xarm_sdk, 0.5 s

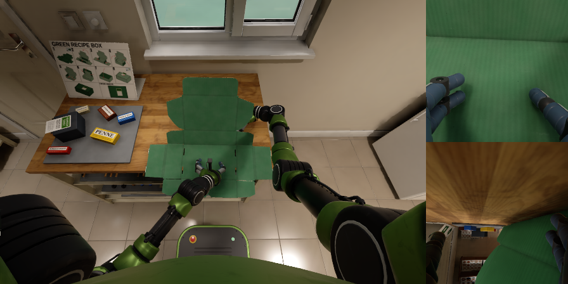R 650 -82 879, -16 85 -51, -96 -25 -11, 126, tips 0 -75 146, 12 74 147, -12 70 148. L 444 12 846, 78 3 -62, -2 -100 -7, 79, tips 0 49 146, 12 -48 147, -12 -47 146. Base. Head 0 60. Camera 96 -2 1647, 50 0 -86, 0 -100 0
right.set_servo_cartesian([650.0, -82.3, 879.2, -167.7, 58.7, -65.0])
right.set_gripper_position(850)
right.move_thumb(0.0, -74.9, 145.6)
right.move_index(11.5, 73.7, 146.7)
right.move_middle(-11.5, 69.8, 148.1)
left.set_servo_cartesian([443.9, 12.4, 845.6, -173.4, -51.3, -6.2])
left.set_gripper_position(536)
left.move_thumb(0.0, 49.2, 145.7)
left.move_index(11.5, -47.9, 146.7)
left.move_middle(-11.5, -46.9, 145.5)
base.move(0.0, 0.0, 0.0)
head.move(-0.1, 59.9)

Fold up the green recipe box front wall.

right.set_servo_cartesian([610.7, -74.4, 899.8, -149.3, 51.8, -44.4])
right.move_thumb(0.0, -74.8, 145.6)
right.move_index(11.5, 73.6, 146.8)
right.move_middle(-11.5, 82.0, 143.3)
left.set_servo_cartesian([442.5, 12.3, 830.3, -176.1, -50.1, -5.1])
left.set_gripper_position(537)
left.move_thumb(0.0, 48.9, 145.7)
left.move_index(11.5, -47.4, 146.6)
left.move_middle(-11.5, -47.9, 148.5)
head.move(-0.2, 59.9)
